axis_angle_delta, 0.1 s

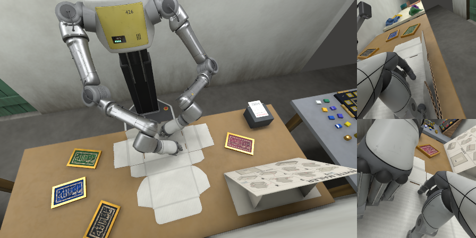R 666 103 15, -16 4 -99, 22 98 1, 71, tips 9 -10 133, 17 108 135, 7 47 80, -10 43 71. L 559 108 18, -17 -14 -98, -25 96 -9, 38, tips 13 -14 128, 16 -89 129, 6 -47 80, -11 -44 71. Base. Camera 1035 53 877, -53 14 -83, 25 97 0

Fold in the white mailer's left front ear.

right position: -0.2 0.0 -0.8; rotation: 0.72 0.69 -0.12 0.6; gripper: 5.7; thumb: 0.2 1.4 0.3; index: 0.0 -0.9 0.2; middle: 0.0 0.0 0.0; ring: 0.0 0.0 0.0
left position: -0.1 -0.1 -0.2; rotation: -0.10 0.84 0.53 0.4; gripper: 3.8; thumb: 0.0 0.1 0.0; middle: 0.0 0.0 0.0; ring: 0.0 0.0 -0.1
base: 0.0 0.0 0.0
